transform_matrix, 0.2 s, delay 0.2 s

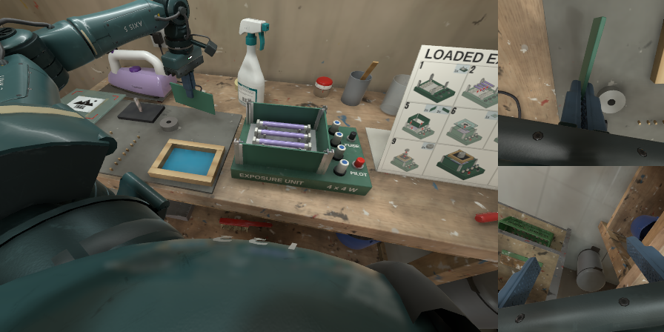R 290 -366 162, 1 -1 -100, 49 87 0, 110. L 444 520 106, 0 1 -100, -99 -16 0, 3. Base. Head 36 50. Camera 92 45 429, 52 38 -77, 59 -81 0
right matrix: -0.874 0.487 0.009 0.290 0.486 0.874 -0.010 -0.366 -0.013 -0.004 -1.000 0.162; gripper: 0.110
left matrix: 0.163 -0.987 -0.003 0.444 -0.986 -0.163 0.013 0.520 -0.013 0.000 -1.000 0.106; gripper: 0.003
base: 0.000 0.000 0.000
head: 0.628 0.874

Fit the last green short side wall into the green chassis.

right matrix: -0.874 0.486 0.009 0.289 0.486 0.874 -0.010 -0.367 -0.013 -0.004 -1.000 0.162
left matrix: -0.138 -0.990 -0.003 0.438 -0.990 0.138 0.027 0.468 -0.027 0.007 -1.000 0.129; gripper: 0.000
head: 0.625 0.874
